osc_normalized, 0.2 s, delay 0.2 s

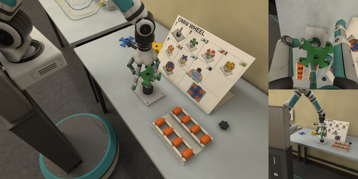R 420 -318 132, -1 0 -100, 59 -81 0, 82, tips 0 -48 146, 95 -31 143, 29 40 147, -29 40 147, -98 -32 141. Base. Camera 16 -723 711, 40 49 -77, 73 -68 -5

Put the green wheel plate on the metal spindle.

[-0.001, 0.001, -0.107, 0.008, 0.005, 0.004, 0.16, 0.000, 0.000, 0.000, 0.000, 0.000, 0.000, 0.000, 0.000, 0.000, 0.000, 0.000, 0.000, 0.000, 0.000, 0.000, 0.000, 0.000, 0.000]
